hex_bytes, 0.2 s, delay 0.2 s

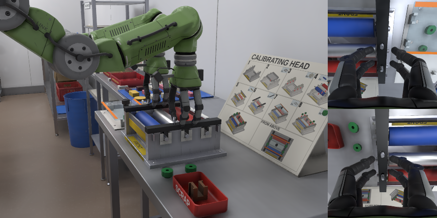R 56 276 887, 0 100 0, -38 0 93, 32, tips 19 -24 146, 18 24 146, -18 24 146, -18 -24 146. L -27 276 1093, -1 100 0, -36 0 93, 38, tips 19 27 146, 18 -27 146, -18 -27 146, -18 27 146. Base. Camera 381, 0 27 96, 100 0 0

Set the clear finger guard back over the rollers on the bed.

9296CA776800800800EF980086E7CD8007527B38007497B38008AD7B384C9FC780800800800B0B800800800800800800800800800800800800800800800
